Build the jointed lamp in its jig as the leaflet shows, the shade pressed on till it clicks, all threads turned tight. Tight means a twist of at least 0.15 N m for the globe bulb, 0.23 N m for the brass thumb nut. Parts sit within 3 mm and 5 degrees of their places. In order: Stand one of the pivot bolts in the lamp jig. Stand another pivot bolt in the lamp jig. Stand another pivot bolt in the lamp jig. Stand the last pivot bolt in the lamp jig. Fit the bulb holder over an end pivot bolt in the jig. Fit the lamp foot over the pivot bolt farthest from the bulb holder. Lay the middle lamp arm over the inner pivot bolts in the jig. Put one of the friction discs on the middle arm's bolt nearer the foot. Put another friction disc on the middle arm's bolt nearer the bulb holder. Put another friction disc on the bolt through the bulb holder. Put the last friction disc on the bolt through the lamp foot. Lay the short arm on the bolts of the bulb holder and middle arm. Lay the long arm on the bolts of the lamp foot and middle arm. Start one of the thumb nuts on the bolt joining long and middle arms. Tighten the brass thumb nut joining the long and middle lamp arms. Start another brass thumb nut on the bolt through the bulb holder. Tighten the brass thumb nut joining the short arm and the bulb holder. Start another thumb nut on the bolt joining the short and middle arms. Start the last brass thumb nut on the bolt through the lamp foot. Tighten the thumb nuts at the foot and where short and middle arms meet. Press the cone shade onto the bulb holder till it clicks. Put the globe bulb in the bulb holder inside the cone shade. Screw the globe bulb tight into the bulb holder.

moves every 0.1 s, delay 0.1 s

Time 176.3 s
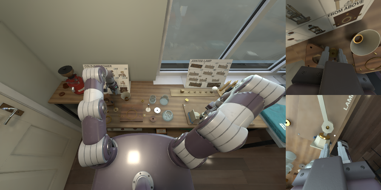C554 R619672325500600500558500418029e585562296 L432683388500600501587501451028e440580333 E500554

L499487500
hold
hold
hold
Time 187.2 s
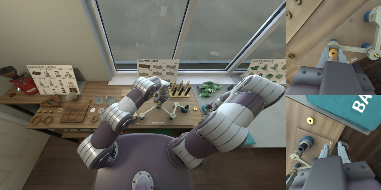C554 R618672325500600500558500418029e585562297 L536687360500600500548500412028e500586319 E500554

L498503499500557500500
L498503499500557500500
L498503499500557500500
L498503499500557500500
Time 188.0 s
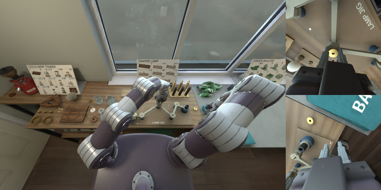C554 R618672325500600500558500418029e585562297 L536687360500600500408500461028e500586319 E500554

L499502499500557500500
L499501499500553500500
L499501499500534500500
hold
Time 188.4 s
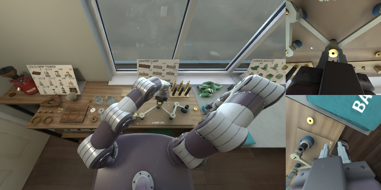C554 R618672325500600500558500418029e585562296 L536687360500600500407499537028e500586318 E500554

hold
hold
L499499499
hold
hold
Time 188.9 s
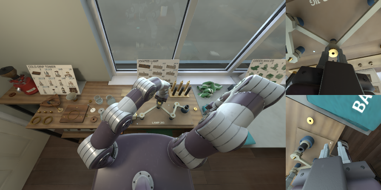C554 R618672325500600500558500418029e585562296 L536687360499600500409499541028e500586318 E500554

hold
L499500499500500500510
L499501499500497499500
L499501499500478499500
L499500499500458500500
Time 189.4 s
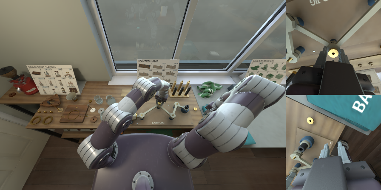C554 R618672325500600500558500418029e585562296 L536688360500600500407500536038e499586318 E500554

L499499499500448500500
L499499499501447500500
L499498499501446500500
L499499499500446500500
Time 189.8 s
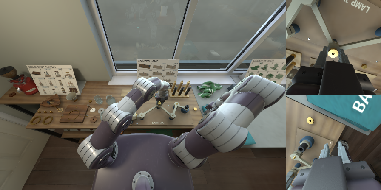C554 R618672325500600500558500418029e585562296 L536688360500600501407500462038e499586318 E500554

L499499499500446500500
L499499499500447500500
L499499499500447500500
L499499499500446500500
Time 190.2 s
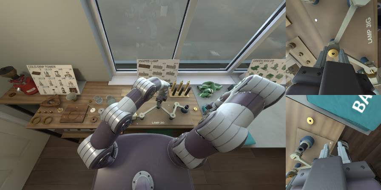C554 R618672325500600500558500418029e585562296 L536687360500600500463500407038e499586318 E500554

L499499499500446500500
L499499499500447500500
L499499499500447500500
L499499499500446500500
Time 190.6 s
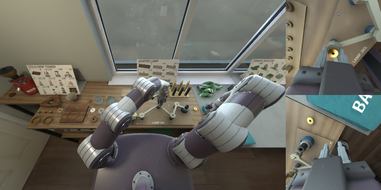C554 R618672325500600500558500418029e585562296 L536687360500600500541500409038e499586318 E500554

L499499499500446500500
L499499499500446500500
L499499499501447500500
L500498499501447500500
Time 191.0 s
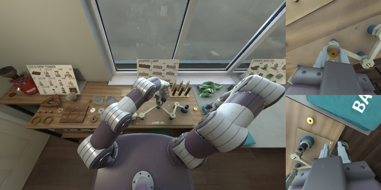C554 R618672325500600500558500418029e585562296 L536687360500600500594500466038e499586318 E500554

L500498498500446500500
L499499499500446500500
L499499499500446500500
L499499499500447500500
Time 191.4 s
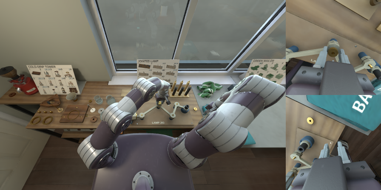C554 R618672325500600500558500418029e585562296 L536687360500600500590500543038e499586318 E500554

L499499499501447500500
L499499499501446500500
L499498499501446500500
L499499499500447500500
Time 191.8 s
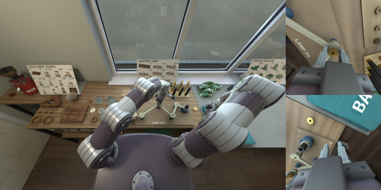C554 R618672325500600500558500418029e585562296 L536687360500600500531500595038e499586318 E500554

L499499499500447500500
L499499499501450500500
L499499499501468500500
hold
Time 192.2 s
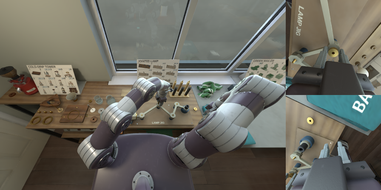C554 R618672325500600500558500418029e585562296 L536687360500600500459500591038e499586318 E500554

hold
L499499499500500500462
hold
hold
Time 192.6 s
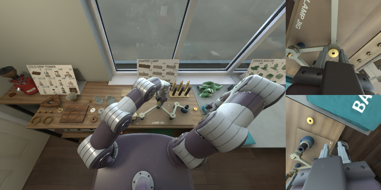C554 R618672325500600500558500418029e585562296 L536687360500600500455500589029e499586318 E500554

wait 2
L500501499
L501503499500504500500
L501503499500524500500
L501503499500545499500
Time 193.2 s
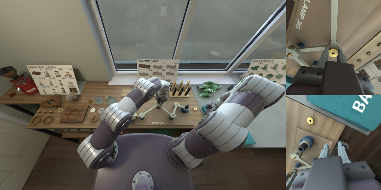C554 R618672325500600500558500418029e585562296 L537687360499600500461500592029e500587318 E500554

L501503499499555499500
L501503499499556499500
L500503499500556499500
L500503499500557499500
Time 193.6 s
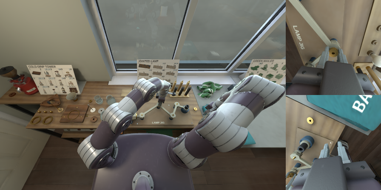C554 R619672325500600500558500418029e585562297 L537687360500600500538500592029e500587318 E500554

L500503499500557499500
L501503500500557499500
L501503500500557499500
L501503500500557499500
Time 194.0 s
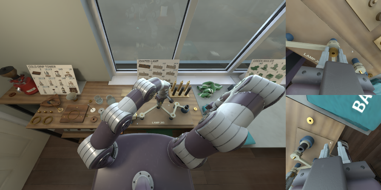C554 R619672325500600500558500418029e585562297 L537687360500600500594501534029e500588318 E500554

L501503500500556499500
L501503499500556499500
L501503499500557499500
L501503499500557499500
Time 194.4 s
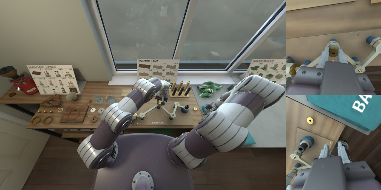C554 R619672325500600500558500418029e585562297 L537687360499600500588501453029e500587318 E500554

L501503499499557499500
L501503499499557500500
L500503499500557500500
L500503499500557499500
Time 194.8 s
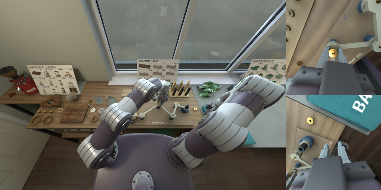C554 R619672325500600500558500418029e585562296 L537687360499600500524500403029e500588318 E500554

L500503499499557499500
L500502499500557499500
L500502499500556499500
L500502500500556499500
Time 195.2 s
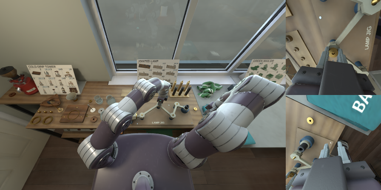C554 R619672325500600500558500418029e585562297 L537688360500600500444500417029e500588318 E500554

L500502500500557499500
L500501500501557499500
L499501500501557499500
L499500500500553499500
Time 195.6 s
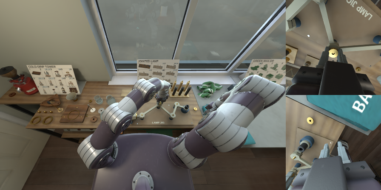C554 R619672325500600500558500418029e585562296 L536688360499600500401499485029e500588318 E500554

L499500500500534499500
hold
hold
hold
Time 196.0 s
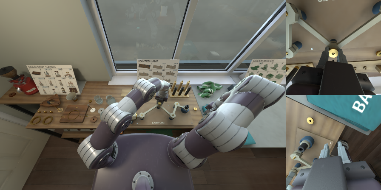C554 R618672325500600500558500418029e585562296 L536688360500600500403500525028e500587318 E500554

L500500499500501499510
hold
hold
hold
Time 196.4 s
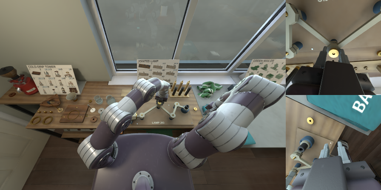C554 R618672325500600500558500418029e585562296 L536688360500600500404500526038e499588318 E500554

L498499499501487500500
L498499499501465500500
L499499499500449500500
L500499499500444500500
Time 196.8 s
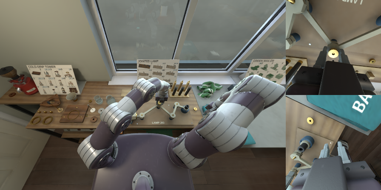C554 R618672325500600500558500418029e585562296 L536688360500600500402500483038e499587318 E500554

L499499499500444500500
L499498499500444500500
L499498499500444501500
L499499499501444501500
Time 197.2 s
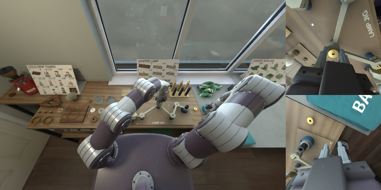C554 R618672325500600500558500418029e585562296 L536688360500600500447500415038e499587318 E500554

Re501502500 L499500499501444500500e502498502
L499499499500444500500
L499499499500444500500
L499499499500444500500
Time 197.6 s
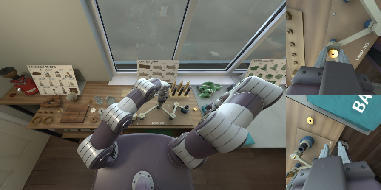C554 R618673325500600500558500418029e585563296 L536689360500600500527500404038e500588318 E500554

L499498499501444500500
L498499499501444500500
L499499499500444500500
L499499499500444500500
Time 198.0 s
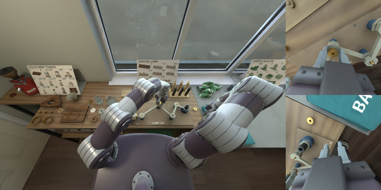C554 R618673325500600500558500418029e584563296 L536688360500600500590500456038e500587318 E500554

L499499499500444500500
L499499499500444500500
L499499499501444500500
L499499498501444500500
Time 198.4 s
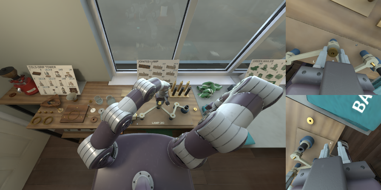C554 R618673325500600500558500418029e584563296 L536689360500600500593500537038e500588318 E500554

L499499498501444500500
L499499499500444500500
L499498500500444500500
L499498499501444500500
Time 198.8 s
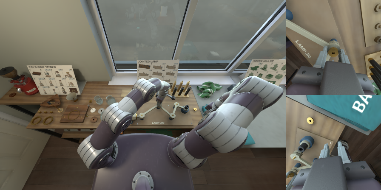C554 R618673325500600500558500418029e584563296 L536688360500600500535501594038e500588318 E500554

L499499499501444500500
L499499499501444500500
L499499499501457500500
L499499499500479500500
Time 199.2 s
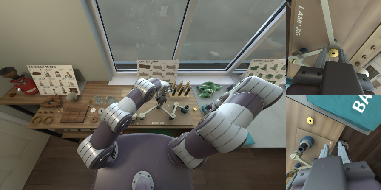C554 R618673325500600500558500418029e585563296 L536688360500600500460500592038e500587318 E500554

hold
hold
L499499499501500500462
hold
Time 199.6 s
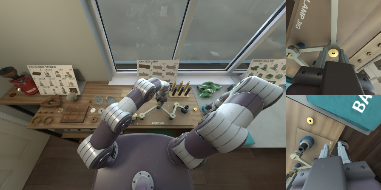C554 R618673325500600500558500418029e585563296 L536688360500600500455500589029e500588318 E500554

hold
hold
L500500499
L500502499
L501503499500513499500
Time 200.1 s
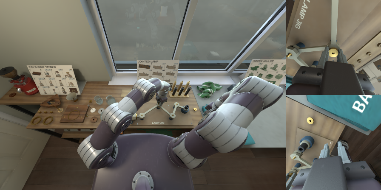C554 R618673325500600500558500418029e585563296 L536688360499600500455499589029e500588318 E500554

L502503499499535499500
L501503499499550500500
L501503499499556499500
L500503499500557499500
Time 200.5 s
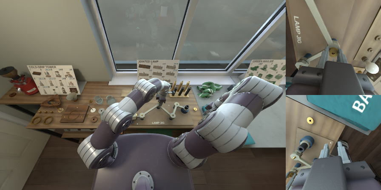C554 R619673325500600500558500418029e585563296 L537688360500600500518500598029e500588318 E500554

L500503499500557499500
L500503499500556499500
L500503500500557499500
L500503500500557499500
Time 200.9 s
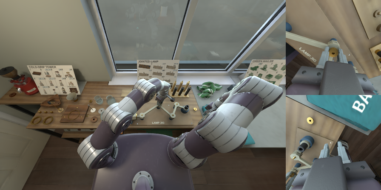C554 R619673325500600500558500418029e585563297 L537689360500600500585500553029e500588319 E500554

L501503500500557500500
L501503500500557499500
L501503500500557499500
L501503500500556499500
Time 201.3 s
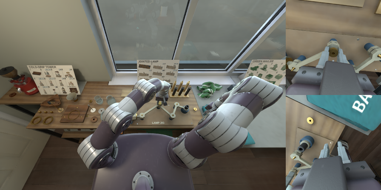C554 R619673325500600500558500418029e585563296 L537689360499600500596501472029e500589318 E500554

L501503499500557499500
L501503499500557499500
L501503499499557499500
L500503499499557499500
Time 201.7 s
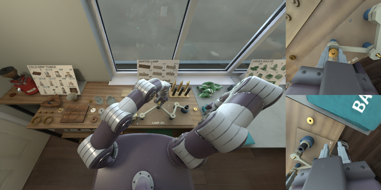C554 R619673325500600500558500418029e585563296 L537689360499600500544500410029e500589318 E500554

L500503499499557499500
L500503499500556499500
L500503499500557499500
L500503499500557499500
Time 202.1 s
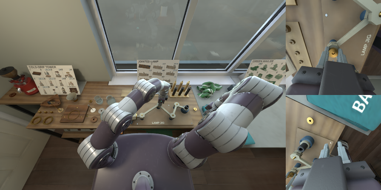C554 R619673325500600500558500418029e585563296 L537689360500600499463499407029e500589319 E500554

L500503500500557499500
L500502500501557499500
L499502500501557499500
L499501500501557499500
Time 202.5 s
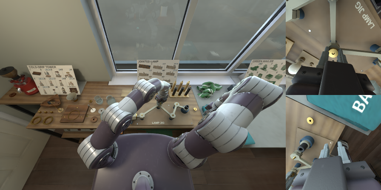C554 R619673325500600500558500418029e585563296 L537689360499600500406499466029e500589318 E500554

L499500500500556499500
L499500499500544499500
L499500499500522499500
hold
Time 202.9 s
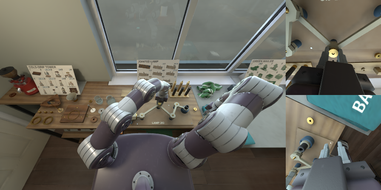C554 R618673325500600500558500418029e585563296 L536689360500600500403500525029e500588318 E500554

hold
L500500499501501500510
hold
hold
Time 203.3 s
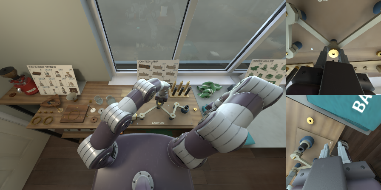C554 R618673325500600500558500418029e585563296 L536689360500600500403500526039e500588318 E500554

hold
L498499499500496500500
L498499499500476500500
L499499500500456500500
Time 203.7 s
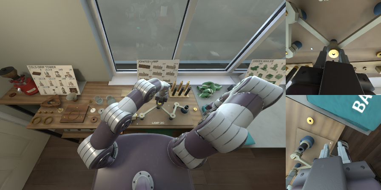C554 R618673325500600500558500418029e585563296 L536689360500600500401500511039e500588318 E500554

L499499499501446500500
L499499499501444500500
L499498499500444500500
L499499499500444500500
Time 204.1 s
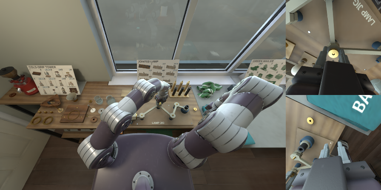C554 R618673325500600500558500418029e584563296 L536689360500600500423500436039e499588318 E500554

L499499499501444500500
L499499499501444500500
L499499499500444500500
L499499499500444500500
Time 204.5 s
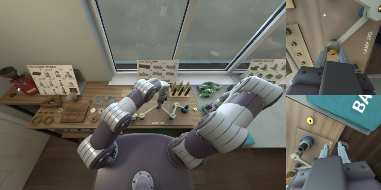C554 R618673325500600500558500418029e584563296 L536689360500600500497500400039e499588318 E500554

L499499499500444500500
L499499499500444500500
L499499499500444500500
L499498499501444500500
